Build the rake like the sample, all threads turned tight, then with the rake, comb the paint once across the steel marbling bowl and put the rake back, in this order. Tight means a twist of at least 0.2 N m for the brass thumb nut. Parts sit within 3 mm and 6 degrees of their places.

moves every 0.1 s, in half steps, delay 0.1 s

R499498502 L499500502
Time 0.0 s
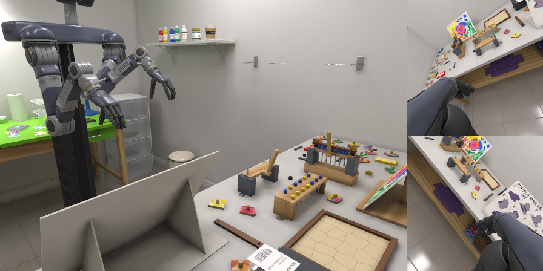C518 R406571503500600500589500454096t515488623i521606624m504606625r487607622l472604602e338579533 L443557580500600500411500546096t515512623i521394624m504394625r487393622l472396602e364552579

R499504502 L499504502
R499518502e500518500 L498518504e500518500
R498534504e500536500 L498534504e501534498
R498546504e497544501 L499546502e499546502
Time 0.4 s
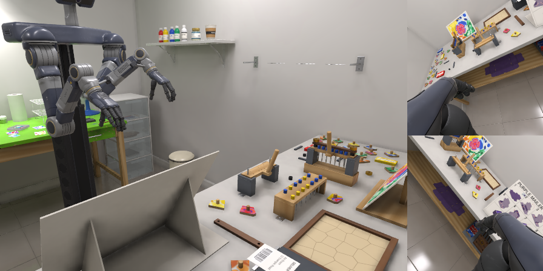C518 R406575503500600500589500454096t515488623i521606624m504606625r487607622l472604602e337583533 L443561580500600500411500546096t515512623i521394624m504394625r487393622l472396602e364556579

R499548502e494544504 L499548502e498548505
R499544502e497542503 L497546501e498546504
R499538502e502540501 L497540501e500540500
R499534502e503538497 L499534502e503536497
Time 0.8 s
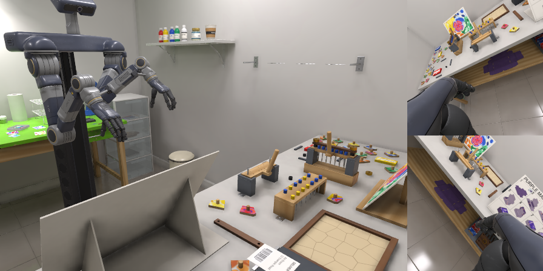C518 R406585503500600500589500454096t515488623i521606624m504606625r487607622l472604602e337592534 L443571580500600500411500546096t515512623i521394624m504394625r487393622l472396602e363566580

R497526501e510536492 L499524502e507530490
Re510522492 L499510502e506516492
hold
L498498504
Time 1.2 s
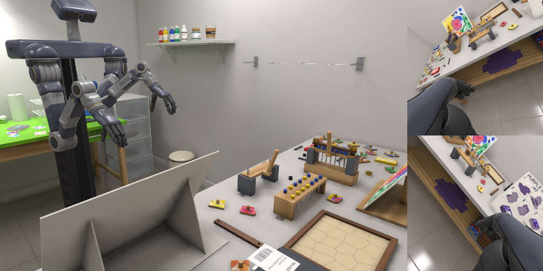C518 R406589502500600500589500454096t515488623i521606624m504606625r487607622l472604602e338597533 L444574580500600500411500546096t515512623i521394624m504394625r487393622l472396602e364570579

R498500504
hold
hold
L502500501
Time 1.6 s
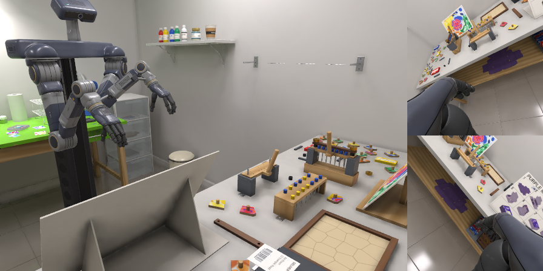C518 R406589503500600500589500454096t515488623i521606624m504606625r487607622l472604602e338597533 L443574580500600500411500546096t515512623i521394624m504394625r487393622l472396602e364570579

L504496500496498498500
L511490496493496497500e513502501
L516484494491496496500e523506502
L521480492488496497500e530506502
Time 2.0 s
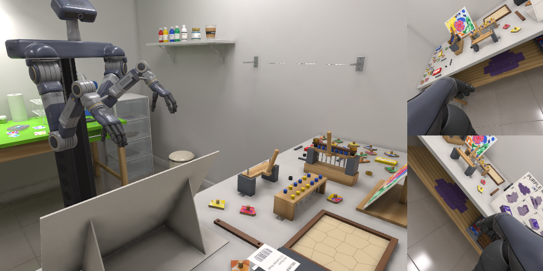C518 R406589503500600500589500454096t515488623i521606624m504606625r487607622l472604602e338597533 L446573579502600496410503544096t515512623i521394624m504394625r487393622l472396602e367571579

L526478492486494496500e536506503
L531474490485492495500e539510507
L534470489483492494500e544510509
L536466488480492495500e550510511
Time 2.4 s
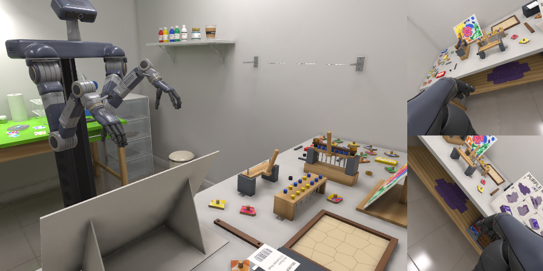C518 R406589503500600500589500454096t515488623i521606624m504606625r487607622l472604602e338597533 L454566575506598484408512537096t515512623i521394624m504394625r487393622l472396602e375572580

L535466490480492495500e554512516
L537466490479494497500e556514521
L537466490477494498500e558514526
L536468492478494499500e560516532
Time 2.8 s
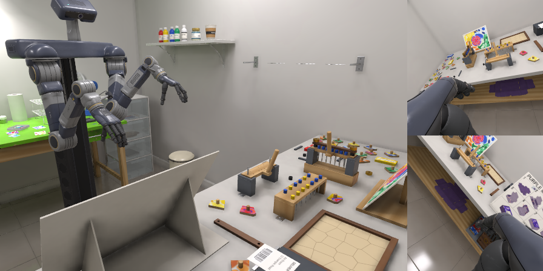C518 R406589503500600500589500454096t515488623i521606624m504606625r487607622l472604602e338597533 L463558572509595469406519530096t515512623i521394624m504394625r487393622l472396602e387575585

L535472496479494502500e561518539
L531478499480494506500e561516545
L529484500481494509500e557516550
L525490503482496511500e555516553
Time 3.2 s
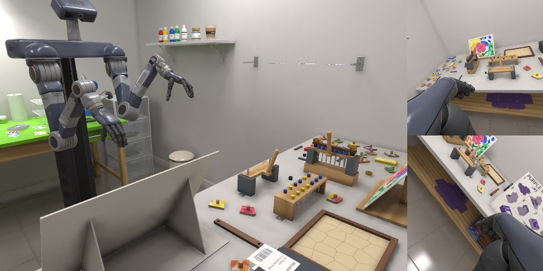C518 R406589503500600500589500454096t515488623i521606624m504606625r487607622l472604602e338597533 L469554571506590457405518524096t515512623i521394624m504394625r487393622l472396602e401578594

L523494508483496512500e552516559
L521494512484496510500e550512564
L518488515488498508500e549508566
L514478517492500503500e548502568
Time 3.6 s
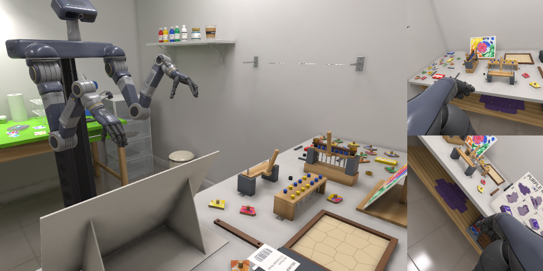C518 R406589503500600500589500454096t515488623i521606624m504606625r487607622l472604602e338597533 L474553572500586448403513520096t515512623i521394624m504394625r487393622l472396602e412581608

L512468521496502494500e550494569
L510460522502504486500e548490572
L505458522506506481500e547484576
L501462522512508479500e543480579
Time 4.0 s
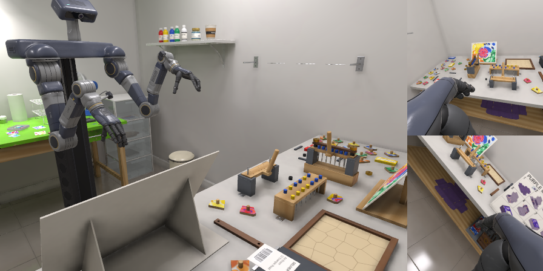C518 R406589503500600500589500454096t515488623i521606624m504606625r487607622l472604602e338597533 L476544577508586450405522524096t515512623i521394624m504394625r487393622l472396602e422578623

L496472523514508478500e536480580
L494486524517508481500e528478583
L491500525520508485500e521476584
L489512528522508490500e515476584
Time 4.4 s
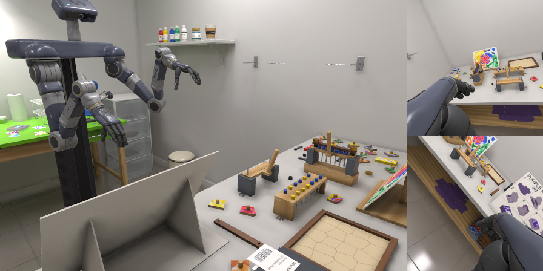C518 R406589503500600500589500454096t515488623i521606624m504606625r487607622l472604602e338597533 L476543583516591462411530533096t515512623i521394624m504394625r487393622l472396602e429574642

L489522530522508495500e509476583
L488532532523506497500e500476581
L486540535523506502500e494476576
L484544536522504505500e491476573
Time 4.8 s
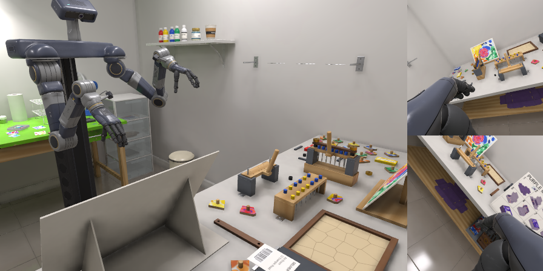C518 R406589503500600500589500454096t515488623i521606624m504606625r487607622l472604602e338597533 L474549590516596476412525541096t515512623i521394624m504394625r487393622l472396602e429568659

L484548536519504506500e487478569
L483548538518502508500e484480561
L481546537517502510500e482480553
L482542536515500511500e483480547
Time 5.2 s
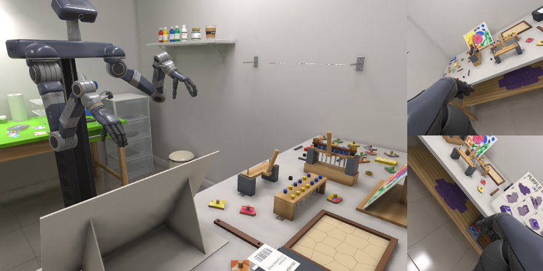C518 R406589503500600500589500454096t515488623i521606624m504606625r487607622l472604602e338597533 L470560598510599490412513546096t515512623i521394624m504394625r487393622l472396602e426564673

L482540531513500510500e484482541
L482534529511500509500e484486535
L484528526507500508500e484490526
L486522520506500507500e486494520
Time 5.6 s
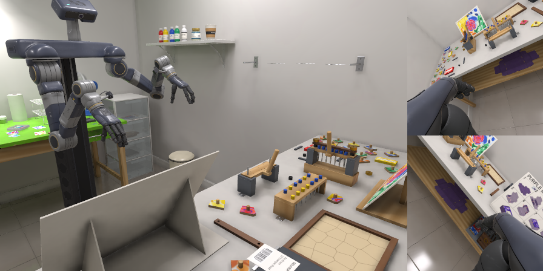C518 R406589503500600500589500454096t515488623i521606624m504606625r487607622l472604602e338597533 L466568605502600497411503546096t515512623i521394624m504394625r487393622l472396602e421561681

L490516513505500504500e493492515
L492508507503498503500
hold
hold
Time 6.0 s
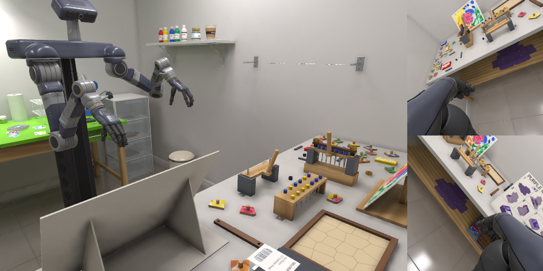C518 R406589503500600500589500454096t515488623i521606624m504606625r487607622l472604602e338597533 L465571607500600500411500545096t515512623i521394624m504394625r487393622l472396602e420560683

hold
hold
hold
L496498500
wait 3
R500496500
R507486499500500496500
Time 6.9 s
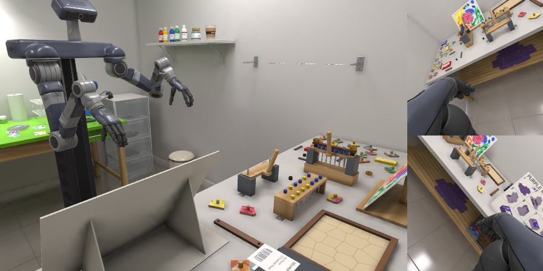C518 R406588503500600500589500454096t515488623i521606624m504606625r487607622l472604602e338597533 L465571607500600500411500545096t515512623i521394624m504394625r487393622l472396602e420560683

R519474497500498489500e509492480 L498498499
R527460494500496485500e512488464
R533446491499496482500e518484451
R534436489498496479500e517480438
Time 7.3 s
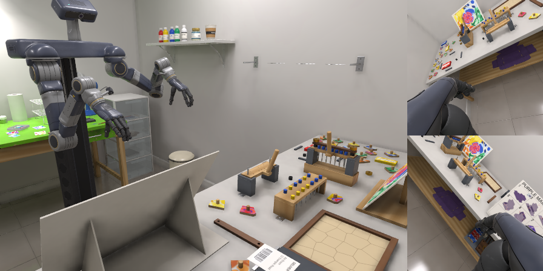C518 R412580502510600500590491456096t515488623i521606624m504606625r487607622l472604602e341594526 L465571607500600500411500545096t515512623i521394624m504394625r487393622l472396602e420560683

R532432488496494479500e511474426
R524434487497494483500e503466416
R516440485497494488500e491456408
R505454485496494494500e477450406
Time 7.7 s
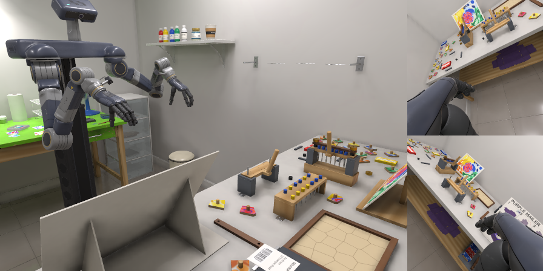C518 R419565498523597498590478461096t515488623i521606624m504606625r487607622l472604602e342587508 L465571607500600500411500545096t515512623i521394624m504394625r487393622l472396602e420560683

R491472481496496500500e462446410
R481488478497498507500e448440415 L497498501
R471504476501502513500e442438425
R461516474503506517500e437438436
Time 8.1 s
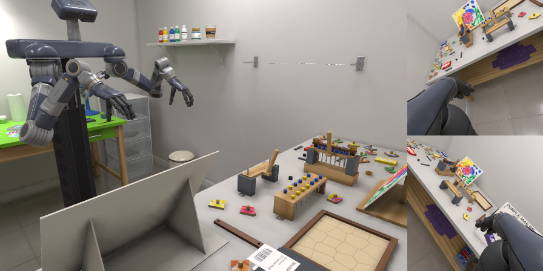C518 R415564493516599496591484462096t515488623i521606624m504606625r487607622l472604602e332574489 L465570607500600500411500545096t515512623i521394624m504394625r487393622l472396602e420560683

R457524474505506518500e435442449
R456526476505508518500e440448462
R459524479503510517500e452456474
R465518484503508512500e464466484
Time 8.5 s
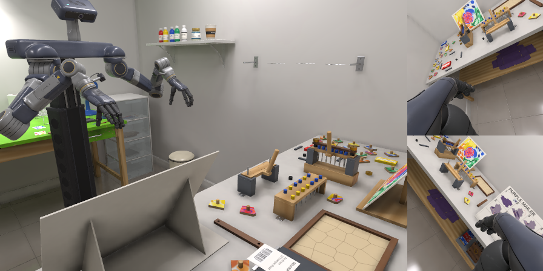C518 R406569489504600499590496456096t515488623i521606624m504606625r487607622l472604602e319563480 L465570607500600500411500545096t515512623i521394624m504394625r487393622l472396602e420560683

R478512490503504508500e478480490
R491506496e491490496
R497500501e501496498
hold
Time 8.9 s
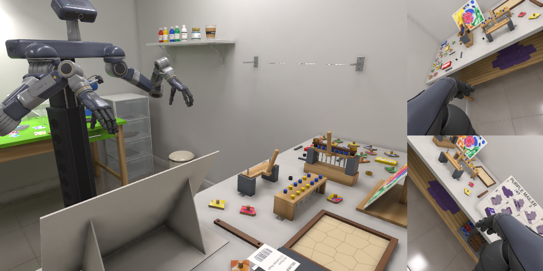C518 R403571487500600500589500454096t515488623i521606624m504606625r487607622l472604602e315560479 L465570607500600500411500545096t515512623i521394624m504394625r487393622l472396602e420560683

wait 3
R497498501
hold
hold
R497498501
hold
Ri501500500r500487501l500497502
Ri502500500m501500500r500460494l502476507
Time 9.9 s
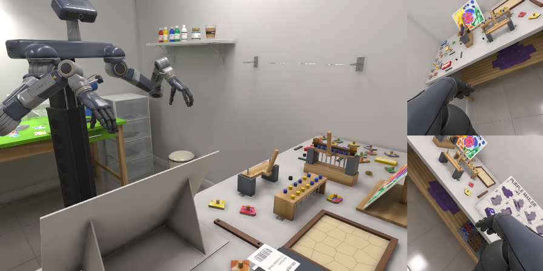C518 R403571487500600500589500455096t515488623i521606624m504606625r487606622l472604602e315560479 L465570607500600500411500545096t515512623i521394624m504394625r487393622l472396602e420560683

Ri502500500m502500500r502439468l506444494
Rm502500500r503449451l507439465
Rr502476453l504462454
Rr501496474l501491465
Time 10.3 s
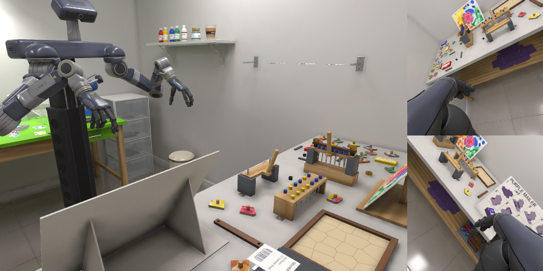C518 R403571487500600500589500455096t515488623i523606624m506606625r490541583l478540584e315560479 L465570607500600500411500545096t515512623i521394624m504394625r487393622l472396602e420560683

Rl500500488
Rr500500498l501500498
Rr500500499l501500498 B502501499
Rl500501497 B506503498
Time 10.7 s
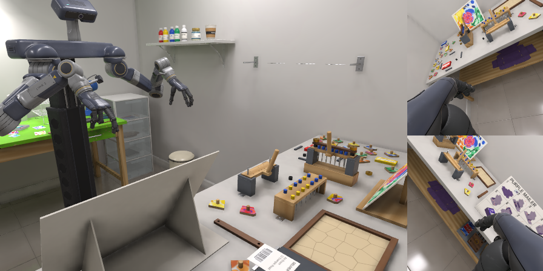C518 R403571487500600500589500454096t515488623i523606624m506606625r490540567l479538562e316560479 L465570607500600500411500545096t515512623i521394624m504394625r487393622l472396602e421560683

Rl500501497 B512505496
B519507494
B525510492
B529513491
